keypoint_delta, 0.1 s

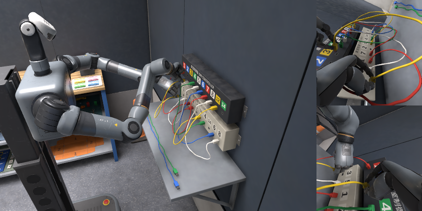R 104 587 1153, 58 80 16, 9 -26 96, 2, tips 15 33 124, 25 59 125, 6 45 63, -14 43 56. L 78 745 1247, 59 79 17, -58 27 77, 2, tips 16 -33 123, 25 -59 124, 6 -45 64, -13 -42 57. Base. Camera 870, -2 55 84, 100 4 0

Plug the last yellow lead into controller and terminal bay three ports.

R503500499501499506500501497t504516495i499484494m500500500r500500500 L501500501503499496498501503t503487496i499513495m500500500r500501501 B500500500
